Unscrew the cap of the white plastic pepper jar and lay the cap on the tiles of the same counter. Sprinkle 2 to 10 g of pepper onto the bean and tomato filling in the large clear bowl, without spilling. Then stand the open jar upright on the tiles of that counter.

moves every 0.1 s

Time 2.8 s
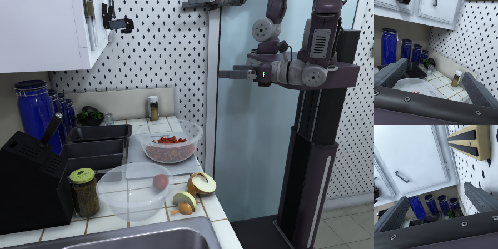C522 R497486583405513473474507596110e602444566 L533543472414508550550501586110e588475429

R500500501500500500477 L500500501500500500486
R496506500500500499500 L500501505499502499500
R489515499501499497460 L500502511498505497471
R481526498501498494500 L500505518497509495500
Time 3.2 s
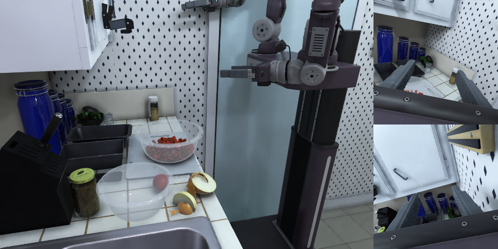C522 R494490583405515472473507596064e600444569 L534544475417511554554501584081e587474431

R474535498502498492500 L501507523495513493486
R470544497502498492500 L502510525493515492500
R470548497502498492500 L503511524492515491500
R473550496502499492500 L504512521491514490500
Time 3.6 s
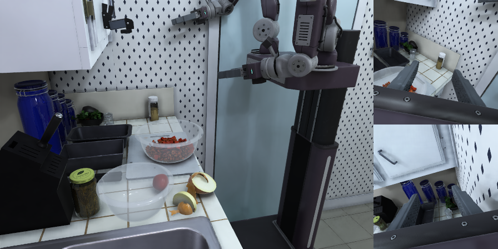C522 R482508581408527470471508595064e585443579 L534548484432526568571501571067e583468438

R476551495502500492500 L506513518490514490500
R479552496502501493500 L507513515488513490500
R481553497502501494500 L507513512487513491500
R483554498502501495500 L505513509487512491500
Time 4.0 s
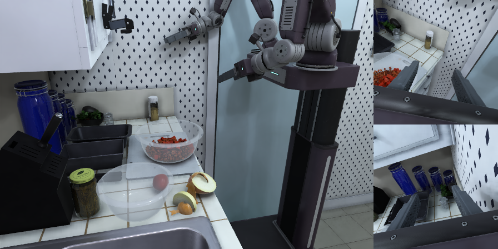C522 R473530579411536471472508596064e565449587 L537554490450547573583501556067e580461449

R486555499502502495500 L503513506486511492500
R488555501502503495500 L502513503485510493500
R491555502503503496500 L501512501484509493500
R494556503503503496500 L498512500483508494500
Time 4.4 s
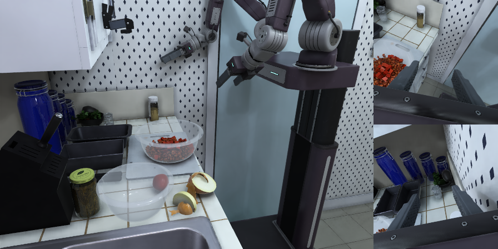C522 R467554579413543475476506597064e546462590 L536560492467567566590502543067e580456459

R496556504503504496500 L495511498482508495500
R497556505503504497500 L492509497482508496500
R499556506503504497500 L489508496482507498500
R500555507503504497500 L485506496482506499500
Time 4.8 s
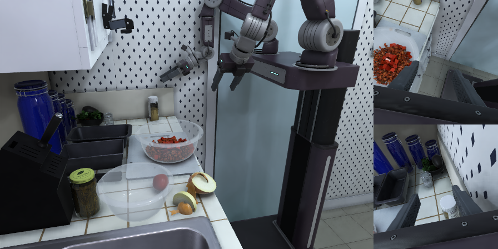C522 R465578581414548482481504598064e532479592 L532564490477584550595507532067e579453468

R501555508503504497500 L482504496481506500500
R501554510503503497500 L477501498481506502500
R501553511502503498500 L473499501481506504500
R500547512502503498500 L468495504482505506500
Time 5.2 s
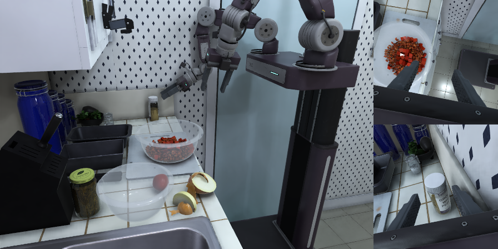C522 R465601585415551487485501599064e525500594 L521565490478594527597517520067e578452477

R500539511501503498500 L464491508483505508500
R500527509501502498500 L462487513484506509500
R500517509 L461483519486506510500
R499508508 L466483522490504509500
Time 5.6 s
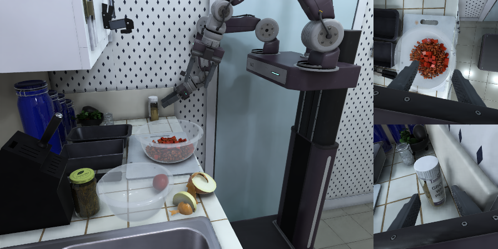C522 R465610586415552489486498599062e523511595 L506559495467594509595532506067e576453486

R499504508 L476487520493503507500
L486492514496502504500
L493495508
hold
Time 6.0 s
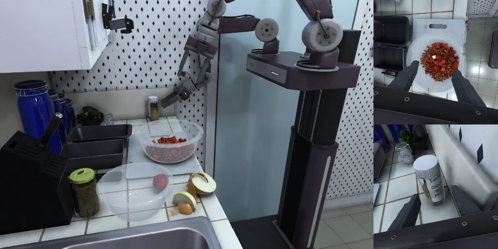C522 R465610587415552490486497599062e523511594 L500556499463593505593537503067e575454489

L500499504
hold
R499502508
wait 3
L500499505
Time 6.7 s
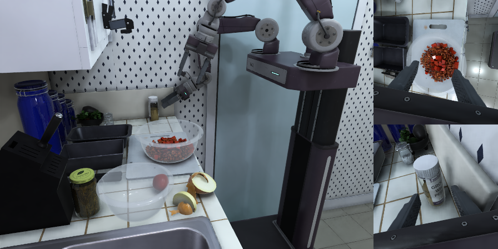C522 R465610587415552490486497599062e523511594 L500556499463593506593537503067e575454489

L499499507
hold
L500499505
hold
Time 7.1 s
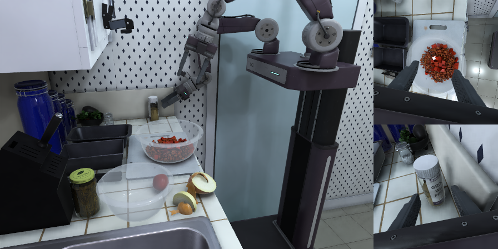C522 R465610587415552490486497599062e523511594 L500556500463593506593537503067e575454490

hold
hold
R494506504497500499519
R488510500497498499530
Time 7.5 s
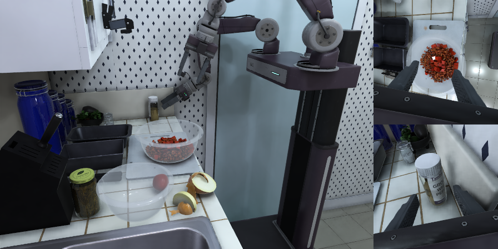C522 R465611584416553489485497599080e523512594 L501556500463593506593537503067e575454490

R478515500497498499500
R497502505499500500500
L496500508
R498501506
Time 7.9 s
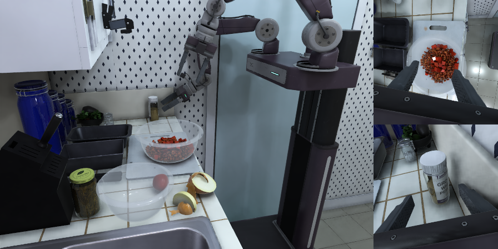C522 R465612583416553490485495599089e522513591 L500556501463593505593536502067e575454490

R498500507497499500491
R498500507 L501499501
hold
R498500505498499500494
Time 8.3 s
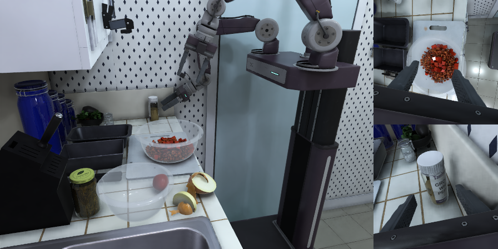C522 R465612585416553489485496599074e523513592 L500556501463593505593537503067e575454490

R497502502498500500500
R494506498497501499500
R491509497496501499500 L502500499
R491509497496501499500
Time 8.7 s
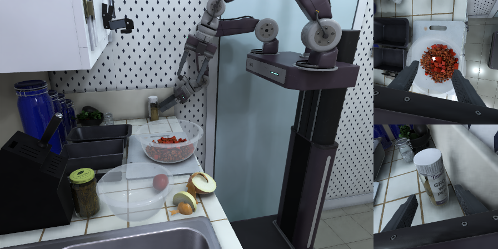C522 R462615584416553488486500599074e522515592 L500556501463593505593537503067e575454490

R494507498497500500500
R498503498
hold
L502499499
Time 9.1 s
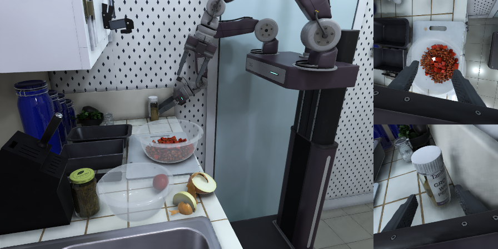C522 R461617584416553487486502599074e522517591 L500556501463593505593537503067e575454490

hold
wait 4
R502498499
hold
hold
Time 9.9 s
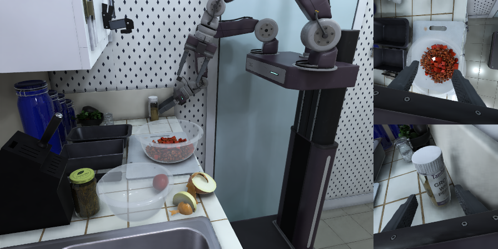C522 R461617583416553487486502599074e522517591 L500556501463593505593537503067e575454490

hold
R499500497
R496502495501501500500
R493505495502501500500
R491506495
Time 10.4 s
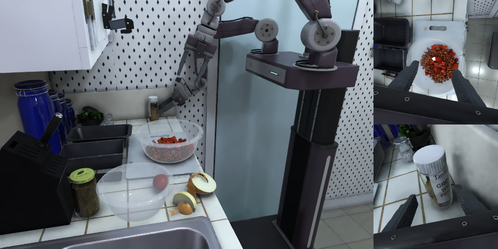C522 R459618582416553488487501599074e522518589 L500556501463593505593537503067e575454490

R488507496
R487508497
R488508498
R489506498
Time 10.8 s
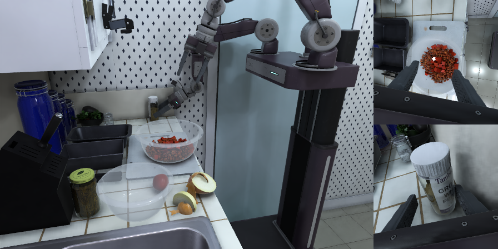C522 R453622581416553488487500599074e522523587 L500556501463593505593537503067e575454490

R492504498
R495502499
hold
hold
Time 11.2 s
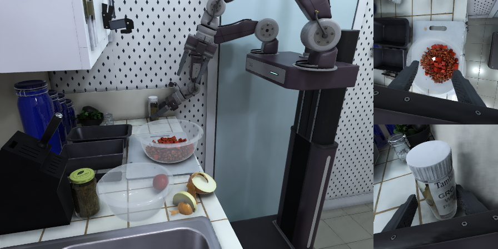C522 R450623581416553488487501599074e522525586 L500556501463593505593537503067e575454490

R501499499
R501499499501500500460
R501499499501500500460
R501499500500500500460
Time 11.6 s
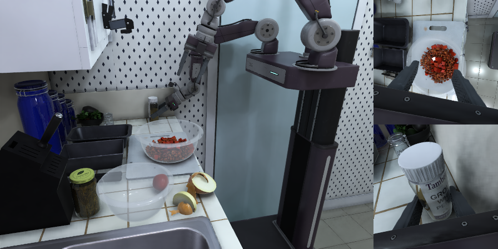C522 R450623580416553489487500599049e522525586 L500556501463593505593537503067e575454490

R501499499500500500460
R502499500500500500490
R502499499500500500490
R501499500500500500490
hold
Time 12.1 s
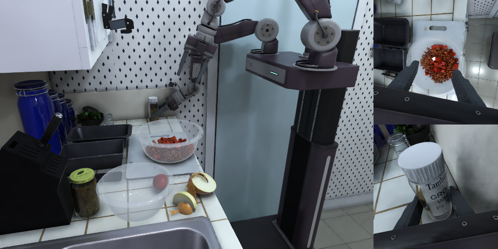C522 R450623581416553489487500599050e522525586 L500556501463593505593537503067e575454490

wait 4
R501499499 L501499499
L502499497
L503499496
hold
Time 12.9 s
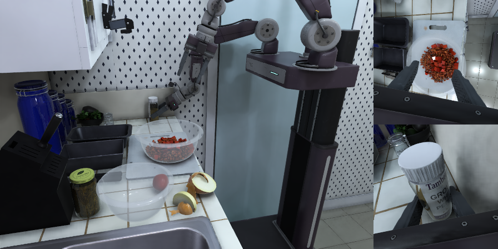C522 R450623581416553489487500599050e522525586 L500556500463593505593537503067e576454489

hold
hold
R502493496500499500500 L501500499496510501500
R503486492500497501500 L501500499492521501500
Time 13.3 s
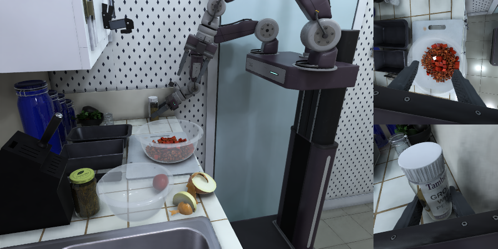C522 R451623580416553488486500599050e522524586 L500556500463593505593537497067e576454489

R504474488501494502500 L502499499487534502500
R505464485502491503500 L502499499483543503500
R507456483503487504500 L502499499481548503500
R508451481503485505500 L502499499481549503500
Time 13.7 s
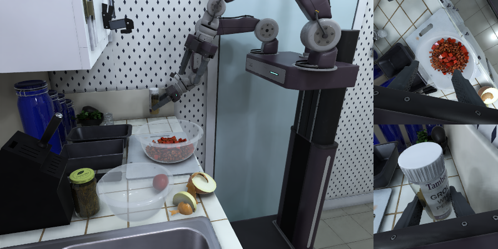C522 R453607574417551478472496596050e521512586 L500556500463593505567530433067e576454489

R509452478503485505500 L502499499481549503500
R511456473503484505500 L502499499481549503500
R515467465504483505500 L501499499481549503500
R518478457504483506500 L501499499481548503500
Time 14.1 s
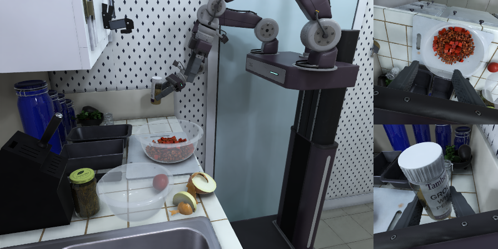C522 R458592562420547462452488587050e523498586 L500556500464593506504508400067e576454489

R521488450504483506500 L501500499480548503500
R523493446503483505500 L501499499480549503500
R524495445503483505500 L501499499481549503500
R524495446503483505500 L502499499481549503500
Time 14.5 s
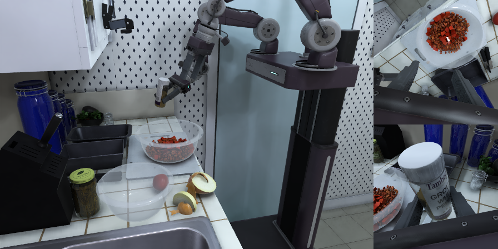C522 R467589540428544447434479572050e523496577 L500556500464593505439481423067e575454489

R525496446504483505500 L502499499481549503500
R525496445504483505500 L502499500481549503500
R525496446503483505500 L501499499481549503500
R524496447503483505500 L501499499481549503500
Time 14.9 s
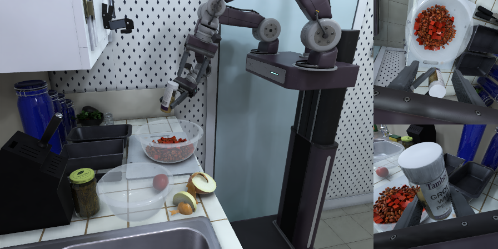C522 R477588517439542433421471553050e524496565 L500556500464593505407465488067e576454489

R523497450503484505500 L501499500481549503500
R521497455503485504500 L502499500481549504500
R517497466503488503500 L502499500481549504500
R512497478502492502500 L502499500481547503500
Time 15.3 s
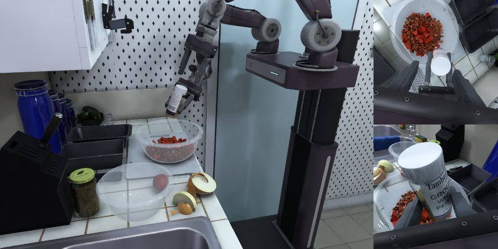C522 R485587500451543424414464536050e526495555 L500556499463593506427468560067e576453489

R507499489 L501500501483541502500
R503499497 L501500501487532502500
L501499500493518502500
L501499500
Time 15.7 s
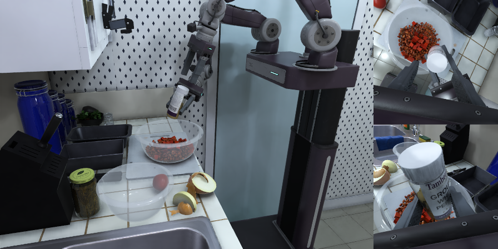C522 R486587499452543423413464534050e527495553 L500556500463593505456478587067e576453489

L501499500500501500500
hold
hold
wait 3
R501499501 L502499501
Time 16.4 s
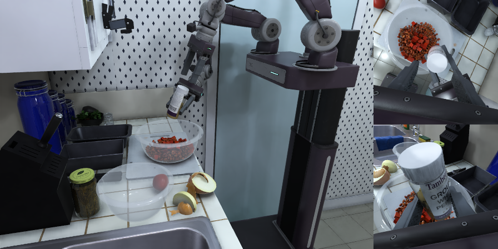C522 R486587499452543423413464535050e527495553 L500556500463593505456478587067e576454489

hold
hold
hold
L498505501
L495511501
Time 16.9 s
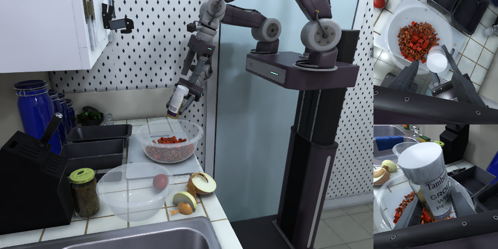C522 R486587499452543424413464535050e527495554 L500557500463593505456478587067e575454489

L492516502
L491519502
L492519502
L493516501
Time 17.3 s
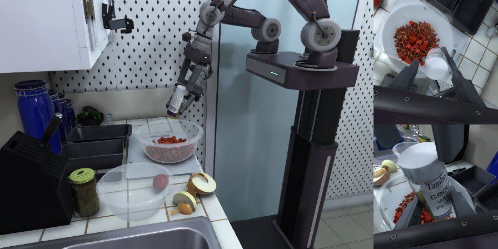C522 R486587499452543424413464535050e527495554 L496564501464593505456478587067e568459490

L496512501
R502499500 L498508500
L500503500
L501501500
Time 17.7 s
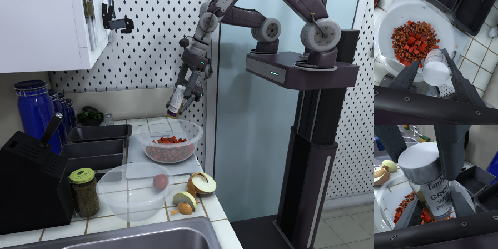C522 R486587499452543424413464535050e527495554 L494568501464593505456478587067e566461491

hold
L501499500500500500460
L501499500500500500460
L501499500500500500460
